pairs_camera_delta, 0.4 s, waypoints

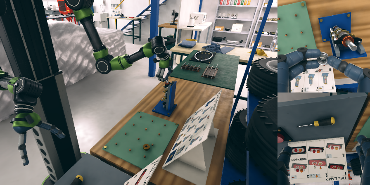R -358 207 649, 49 86 16, 50 -43 75, 126, tips 0 -75 146, 12 74 147, -12 74 147. L 161 -76 1054, 3 89 45, 70 -34 63, 12, tips 0 15 128, 12 -14 131, -12 -14 131. Base. Camera 1581, 1 -87 -49

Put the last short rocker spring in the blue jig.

R: position x=+0 y=+0 z=+0 thumb thumb_x=+0 thumb_y=+0 thumb_z=+0 index index_x=+0 index_y=+0 index_z=+0 middle middle_x=+0 middle_y=+0 middle_z=+0 | L: position x=+30 y=-33 z=+46 rotation rx=+0.4 ry=-0.3 rz=-0.4 grip=-12 thumb thumb_x=+0 thumb_y=-4 thumb_z=-3 index index_x=+0 index_y=+4 index_z=-2 middle middle_x=+0 middle_y=+4 middle_z=-3
